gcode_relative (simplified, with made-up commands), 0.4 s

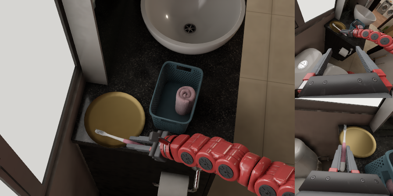R 704 -321 63, 79 -18 -58, -18 -98 5, 13. L 617 -15 261, 15 -81 -57, -79 -44 41, 80. Camera 558 140 1344, 9 -43 -90, -99 -17 -2

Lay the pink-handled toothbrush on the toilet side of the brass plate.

T1 G91 G1 X27.6 Y-4.2 Z-20.8 A-0.9 B-0.2 C0.3 S0.0
T2 G91 G1 X0.1 Y-0.9 Z-0.1
